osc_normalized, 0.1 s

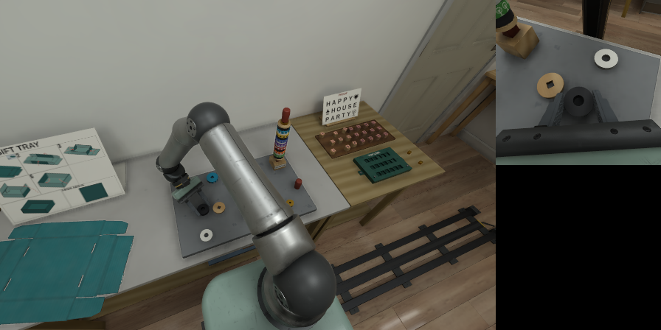R 424 170 48, -61 -34 -72, -49 87 0, 45. Base. Head -19 52. Camera 4 126 818, 58 -20 -79, -33 -94 0

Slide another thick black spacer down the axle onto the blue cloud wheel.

[-0.010, -0.030, 0.133, 0.012, -0.003, -0.027, 0.36, 0.000, 0.000, 0.000, 0.000, 0.000]
